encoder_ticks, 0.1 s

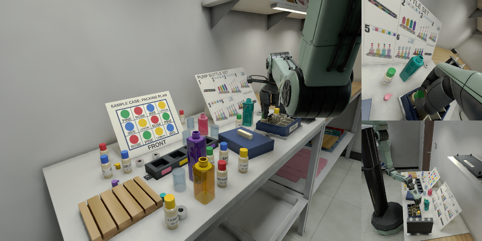R joints 32 7 96 -2 -66 1, 553 -280 91, -1 -2 -100, 84 -55 0, 8, tips 20 37 149, 21 74 150, 8 54 76, -13 51 68. Torso joints 786. Base. Camera -136 324 378, 91 -26 -33, -30 -95 -7
2411,2124,3144,2029,1299,2059,8,20,37,149,21,74,150,8,54,76,-13,51,68,786,0,0,2048

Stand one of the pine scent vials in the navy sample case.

2411,2122,3131,2029,1315,2060,0,21,50,145,23,63,147,8,53,77,-13,51,68,786,0,0,2048
